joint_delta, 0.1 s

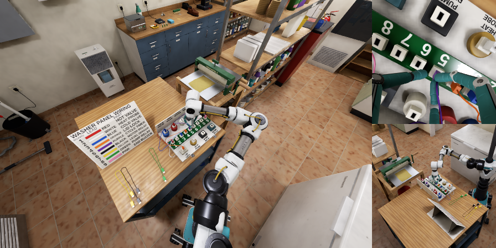R joints 88 116 -66 124 102 -95 -50, 316 -595 77, 1 1 -100, 50 86 2, 10, tips 0 -20 199, 6 4 199, -6 4 199. Torso joints 195. Base. Head -71 56. Camera 178 -75 902, 18 -53 -83, -95 -32 0

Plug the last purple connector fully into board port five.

R499500497502498503500504i503499502m495500502 B500500500
